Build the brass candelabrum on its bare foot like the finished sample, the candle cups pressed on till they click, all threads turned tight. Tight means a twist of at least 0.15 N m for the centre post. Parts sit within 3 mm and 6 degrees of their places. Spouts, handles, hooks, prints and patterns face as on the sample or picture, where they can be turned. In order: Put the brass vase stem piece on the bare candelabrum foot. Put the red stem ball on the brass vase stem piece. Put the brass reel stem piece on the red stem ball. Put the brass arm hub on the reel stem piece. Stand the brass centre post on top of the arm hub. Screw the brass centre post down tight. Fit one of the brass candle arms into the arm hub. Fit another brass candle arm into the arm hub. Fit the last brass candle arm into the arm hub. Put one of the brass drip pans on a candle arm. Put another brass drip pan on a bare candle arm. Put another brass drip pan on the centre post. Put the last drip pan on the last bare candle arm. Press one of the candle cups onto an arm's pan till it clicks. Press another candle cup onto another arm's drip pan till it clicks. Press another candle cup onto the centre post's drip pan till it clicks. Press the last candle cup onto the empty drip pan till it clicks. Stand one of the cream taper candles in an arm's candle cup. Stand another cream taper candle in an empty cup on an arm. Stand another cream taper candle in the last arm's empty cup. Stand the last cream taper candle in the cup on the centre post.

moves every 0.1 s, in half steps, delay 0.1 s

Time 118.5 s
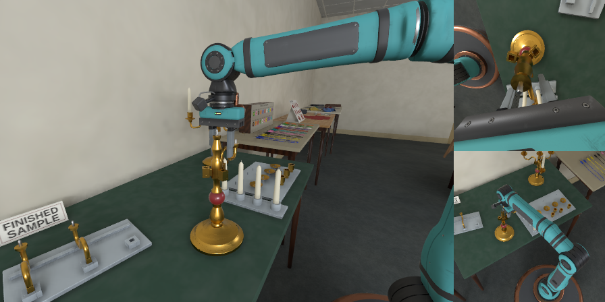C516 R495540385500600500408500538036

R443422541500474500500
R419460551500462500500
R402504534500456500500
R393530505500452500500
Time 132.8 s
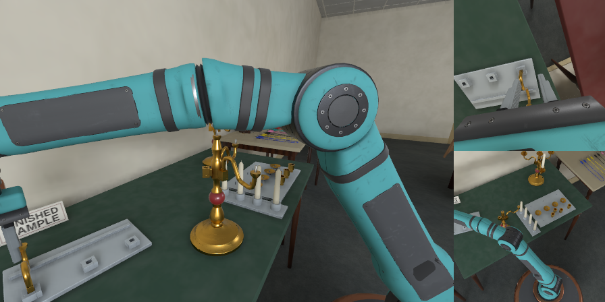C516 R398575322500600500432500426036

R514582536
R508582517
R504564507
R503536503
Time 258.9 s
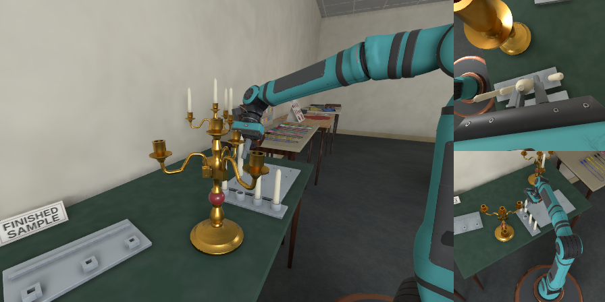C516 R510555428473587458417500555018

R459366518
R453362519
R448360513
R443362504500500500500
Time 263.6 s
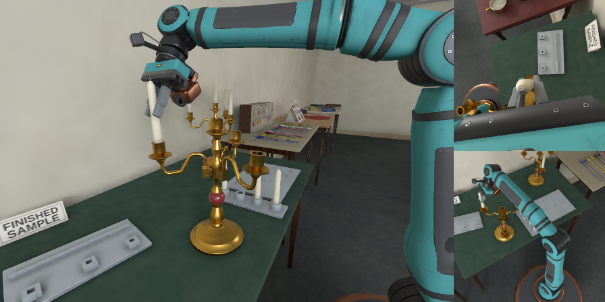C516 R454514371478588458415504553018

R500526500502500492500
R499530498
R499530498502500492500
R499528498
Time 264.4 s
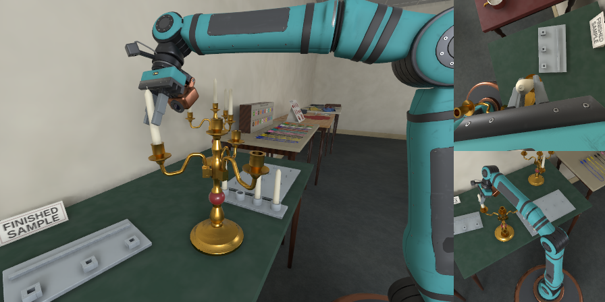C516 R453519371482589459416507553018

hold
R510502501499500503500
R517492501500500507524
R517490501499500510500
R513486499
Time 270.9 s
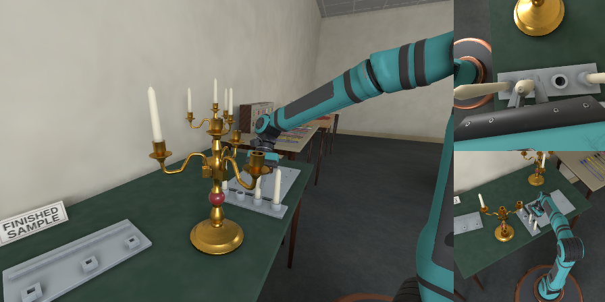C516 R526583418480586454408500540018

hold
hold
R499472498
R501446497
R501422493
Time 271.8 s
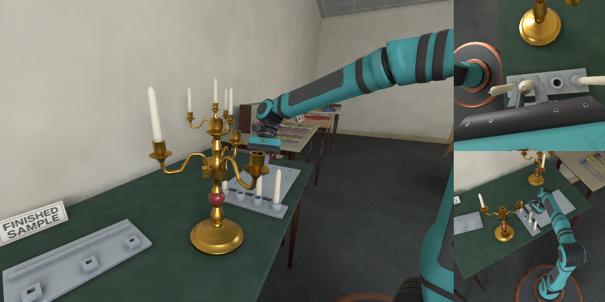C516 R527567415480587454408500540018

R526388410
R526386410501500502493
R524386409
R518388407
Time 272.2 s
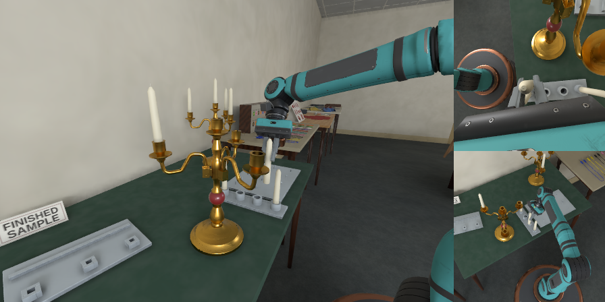C516 R531549401479587455408499540017

R512392403
R503396398501500502500
R494400396
R481406391
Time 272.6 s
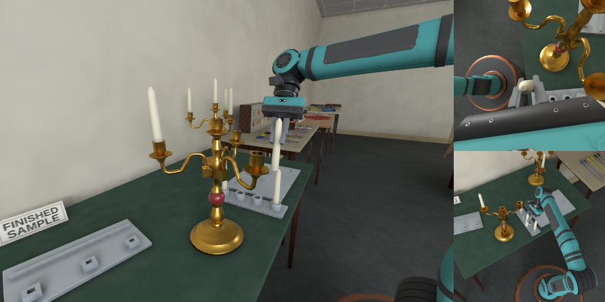C516 R532534387479587455408499540017

R469410389499500503500
R456420388
R446426386500500504500
R435436386
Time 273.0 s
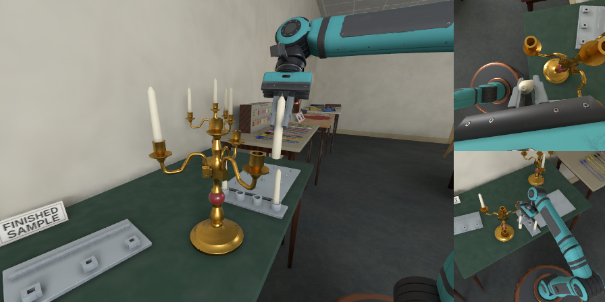C516 R527518368479587456408498540017

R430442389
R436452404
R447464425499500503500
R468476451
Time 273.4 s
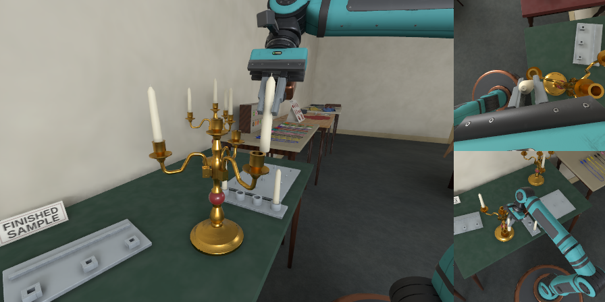C516 R517509351478587457408496540017

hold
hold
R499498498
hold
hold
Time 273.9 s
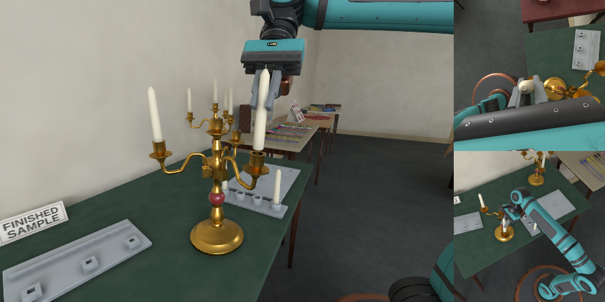C516 R513507346477587456408496540017

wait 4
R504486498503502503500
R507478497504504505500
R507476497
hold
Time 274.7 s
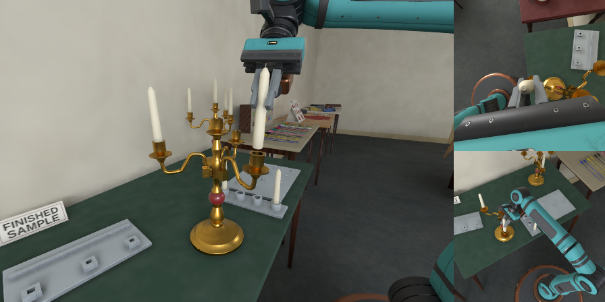C516 R513505346476587457409494541017

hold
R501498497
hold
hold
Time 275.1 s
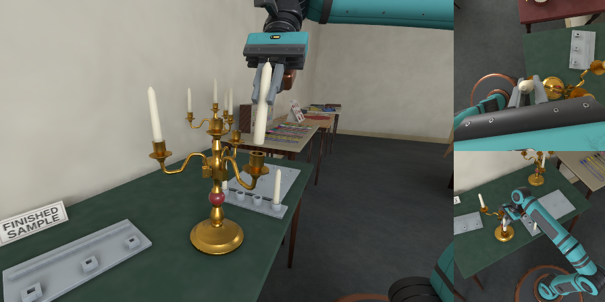C516 R514504346474587458409493541017

hold
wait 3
R500514500500502500500
R500528500499504498500
R498536501
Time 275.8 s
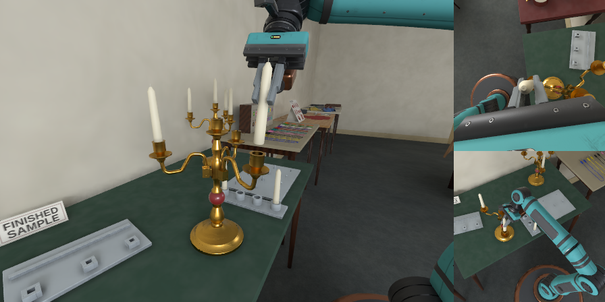C516 R514504346474587458409493542017

R500532500
R501526502
R503522501
R500514500
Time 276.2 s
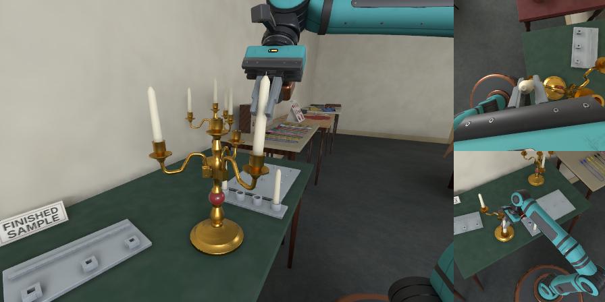C516 R514510346475587458410494543017

hold
hold
R500504500503500501500
hold
hold
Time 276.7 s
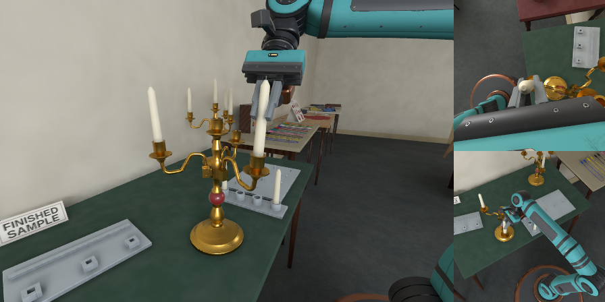C516 R514511346475587457410495543017

R502512499504500503500
R501520497505500502500
R503528496506500504500
R502530495508500503500
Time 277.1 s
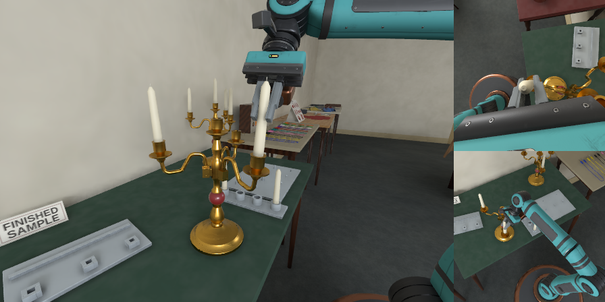C516 R514512346474587458410494543017

R504530494507500506500
R504528494506500504500
R503522496
hold
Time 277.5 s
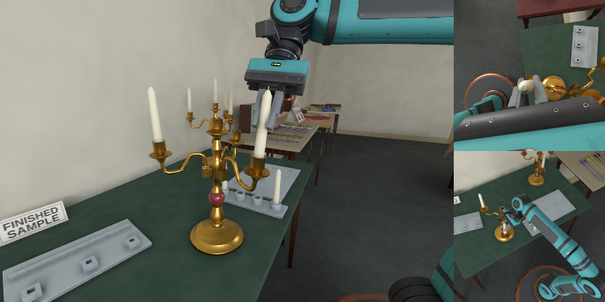C516 R514516345472588461410490542017

hold
R495502504497500495500
R491492509494500492525
R491490509
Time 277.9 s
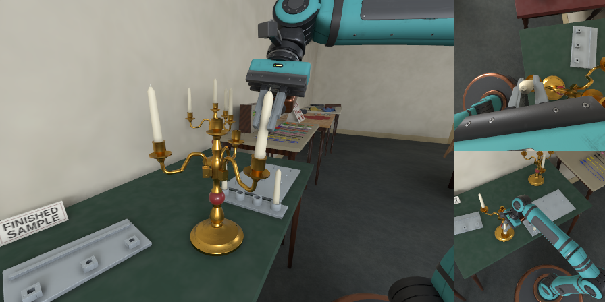C516 R515516345471587461410490542017

hold
R503492501
hold
hold
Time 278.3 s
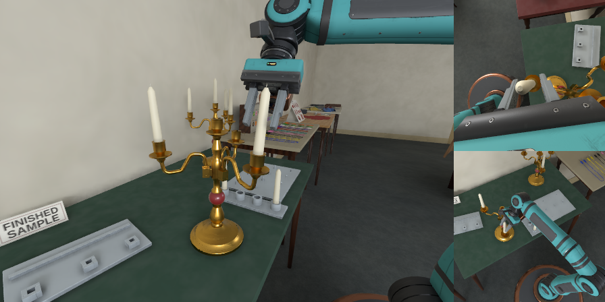C516 R513515347474587459410494543042

hold
R510470511
R516448530
R519442564
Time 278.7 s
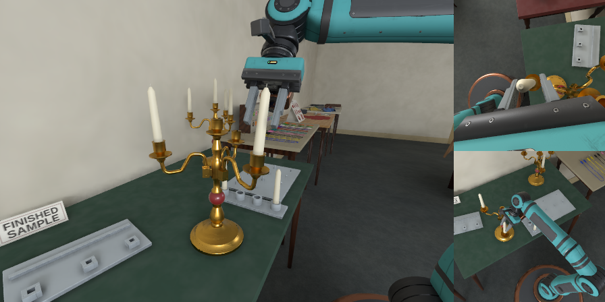C516 R514513347474587459410494543042

R517460596499500498500
R511488621
R506508634
R504520640497498499500
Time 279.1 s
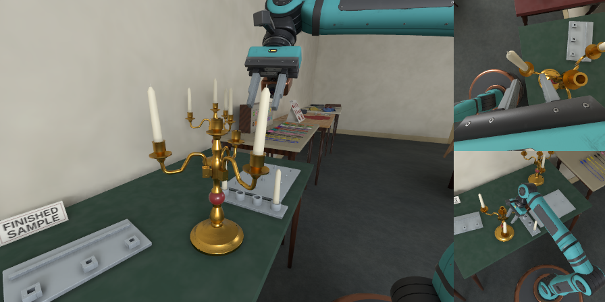C516 R516507363475587458410495543042

R503524642
R504524644499498498500
R505524643
R505524643500498496500
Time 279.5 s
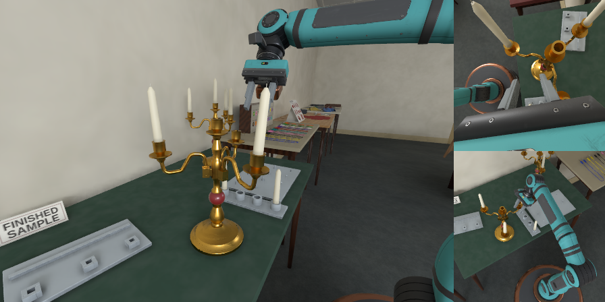C516 R516511386476587457409495542042

R504526642
R502528642498498496500
R499534641
R496546636
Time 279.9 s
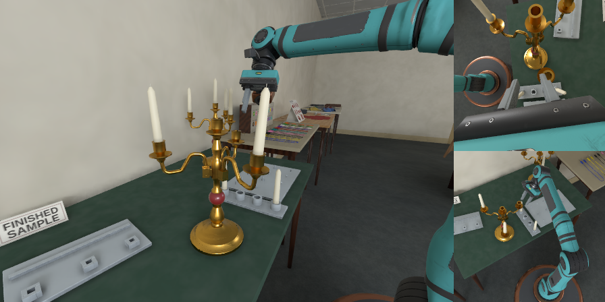C516 R517515406477587456409497541042

R490560628499498498500
R481578614
R472594598
R466610576499500498500
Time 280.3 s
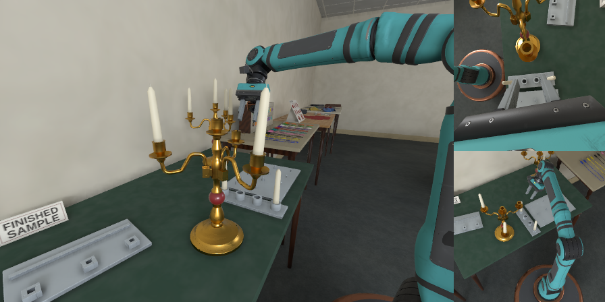C516 R514525430479587455409498540042

R460620557
R458626538
R454630525
R454632514
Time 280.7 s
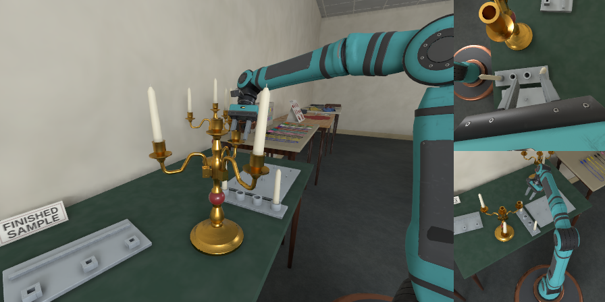C516 R508545440479586454408499540042

R454628509502498499500
R459612507
R467588505
R482552503500500500500
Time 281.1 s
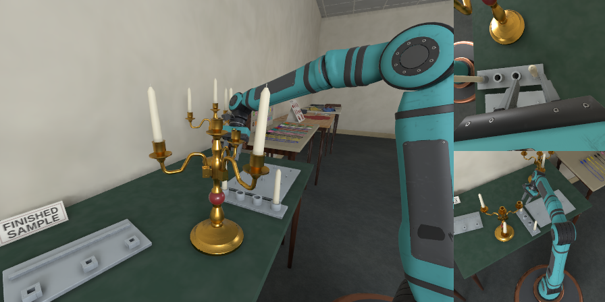C516 R500566442480587454408500539042

R492524501
hold
hold
hold
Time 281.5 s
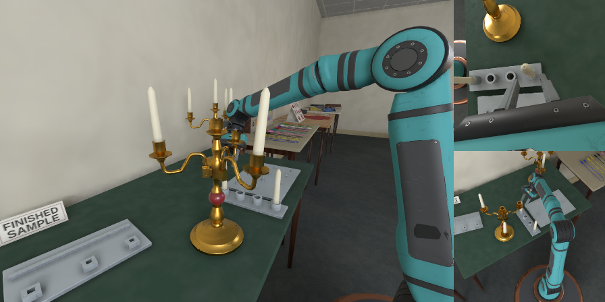C516 R498571442480587454408500539042

R501498497
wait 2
R497516488
R491534480
R487550471
R487552469
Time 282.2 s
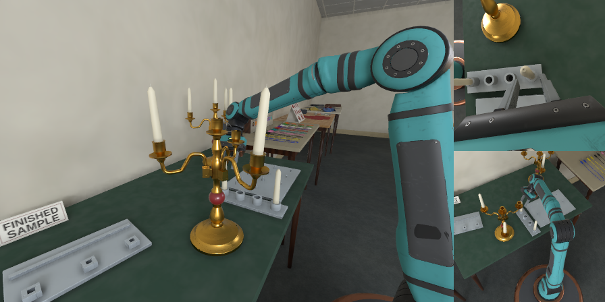C516 R498574440480587454408500539042

R491546473
R493534479
R496520486
hold
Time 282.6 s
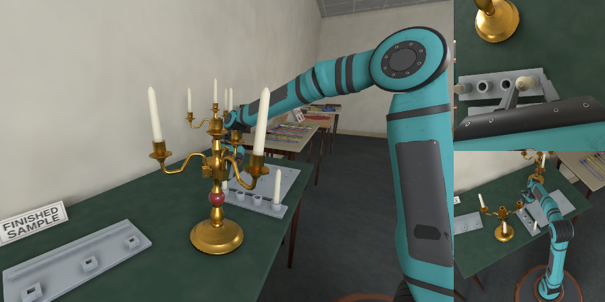C516 R496582436480587454408500540042

R501502497
hold
R502498499500500500492
hold
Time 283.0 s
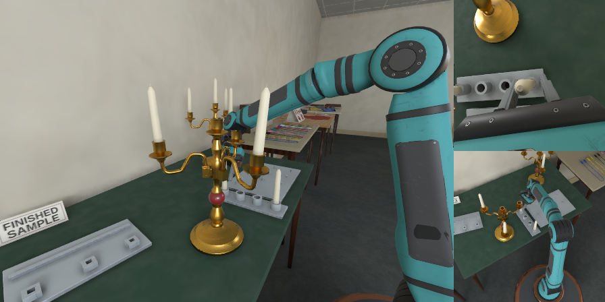C516 R495583436480587454408500540042

R502496499500500500492
R502498499500500500492
R502498499500500500492
R502498499500500500492
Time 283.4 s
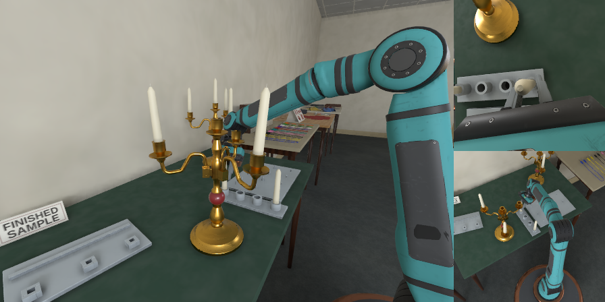C516 R496583436480587454408500540023

R502498499500500500492
R501498497500500500492
hold
R501498497500500500492
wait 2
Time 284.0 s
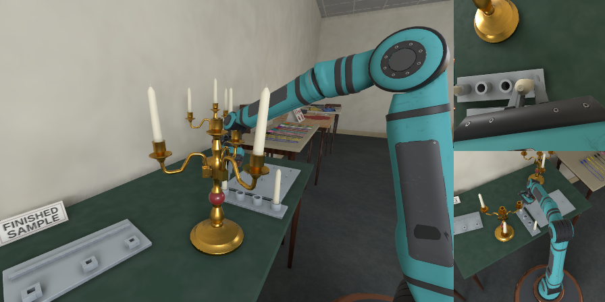C516 R496583436480587454408500540018

R502472499
R502448499
R502422499
R502410495
R504396489
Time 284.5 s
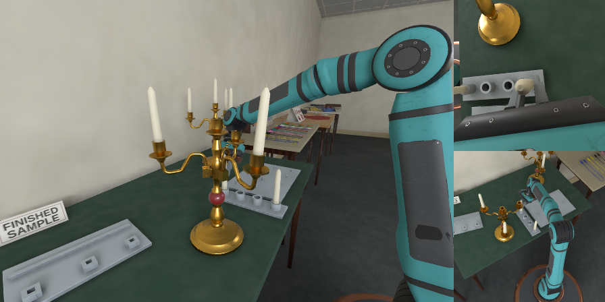C516 R496576436480587454408500540018

R507382482
R510370474498500501500
R511364471
R511362471496500502500
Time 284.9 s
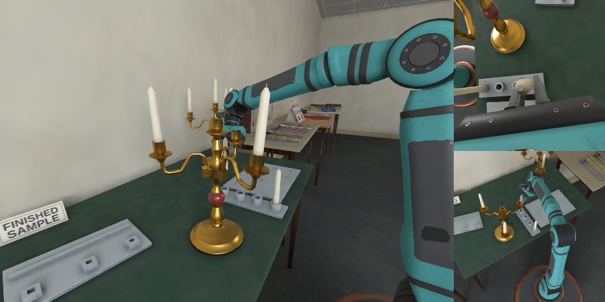C516 R496559433480587454408500540018

R513360470
R513360470
R512360468498500501500
R512362467
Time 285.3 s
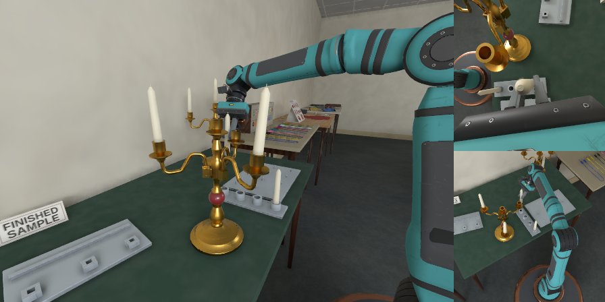C516 R498537429480586453408500540018

R514366461496500502500
R521380443494500502500
R529400422
R533434416495500502500
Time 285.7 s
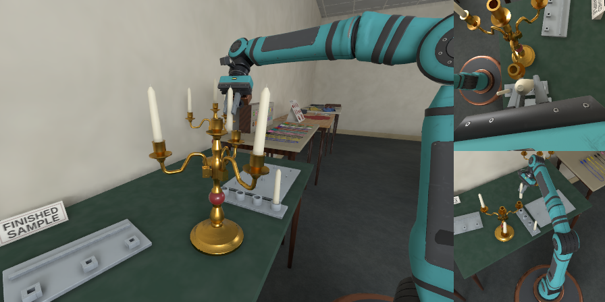C516 R500515423479585452408500540018

R530464424495500502500
R520486450
hold
hold
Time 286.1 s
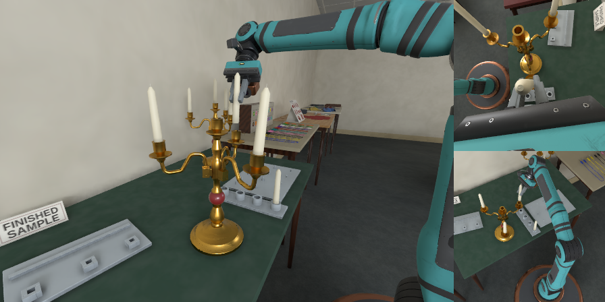C516 R505507410478584450408500540018

R503498497
hold
hold
hold
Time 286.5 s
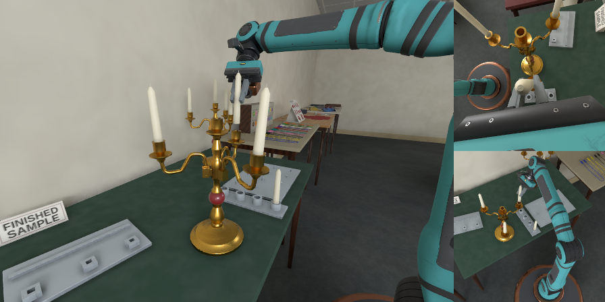C516 R505507409478583449408500540018

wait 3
R502514499502500499500
R501530497505500498500
R501538497
R501534497
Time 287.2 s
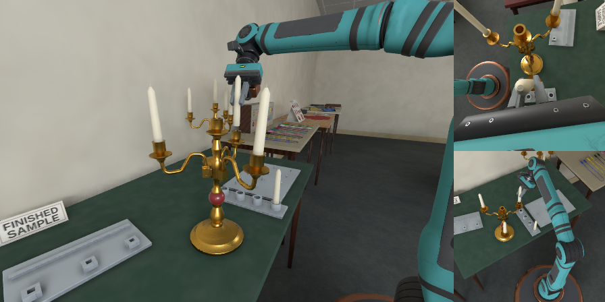C516 R505510409479584451408500540018

R501526497
R502522499
R502516499
hold
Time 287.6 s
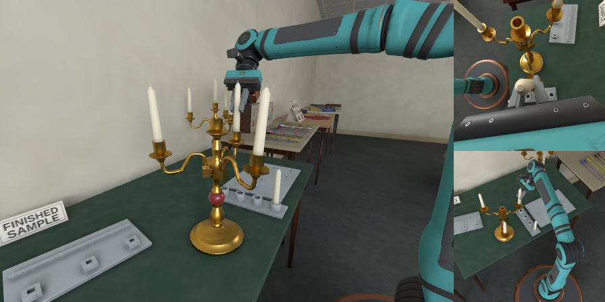C516 R505514409479585452408500540018

hold
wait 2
R501510497499500503500
R502518499497500503500
R503526501495500502500
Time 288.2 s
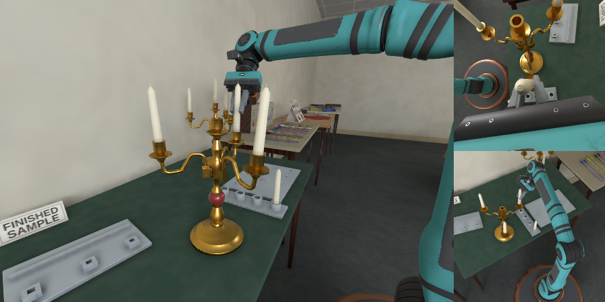C516 R505515410479585451408500540018

R502528504495500502500
R502530504494500501500
R502528504495500502500
R503522503
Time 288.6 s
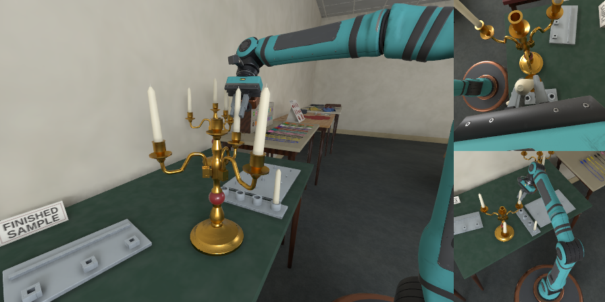C516 R505518410477583449408500540018

hold
hold
hold
R499502492508500494500
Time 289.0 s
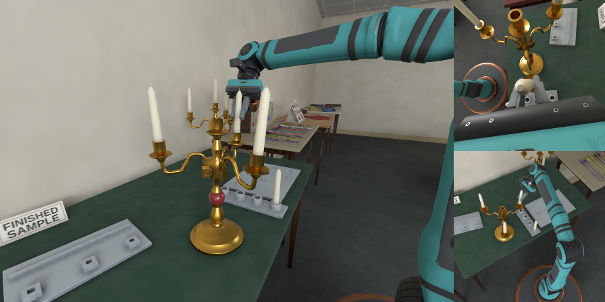C516 R506520411476581447408499540018

R497492488513500494524
R497490488513500494500
hold
hold
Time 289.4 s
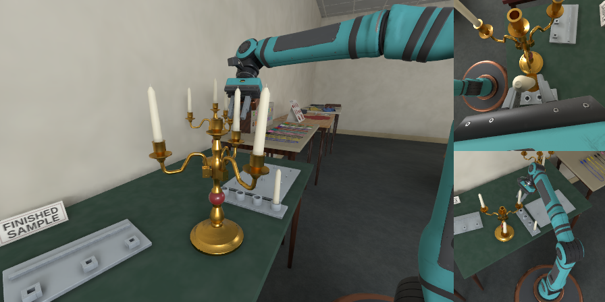C516 R505519410478584450408500540042

hold
hold
R508470514
R519448529502500499500
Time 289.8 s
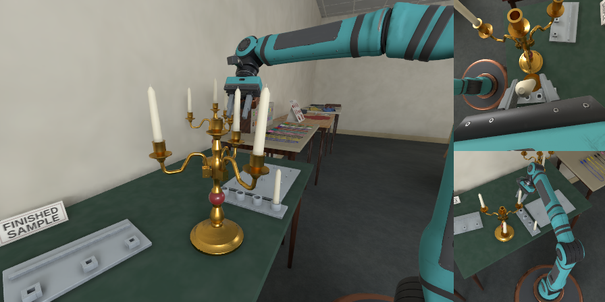C516 R505519409479585451408500540042

R537448545511508495500
R555470550519518489500
R569498548527526486500
R574518544530532483500
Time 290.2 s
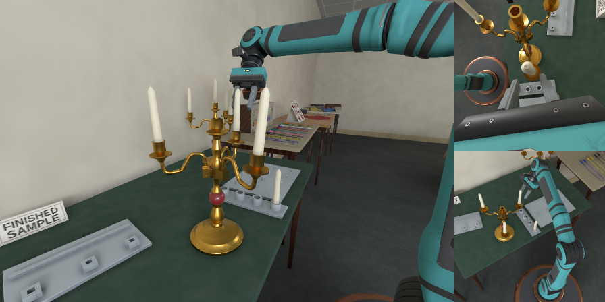C516 R511512416479588458411500545042

R576532541533534480500
R577538541532534479500
R579548537530534476500
R584560533526536478500
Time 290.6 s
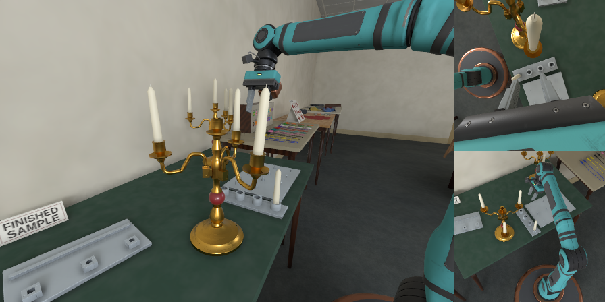C516 R523517423482596477420500561042

R583582521517540483500
R582600508510540491500
R569616490499536501500
R558624477492530512500
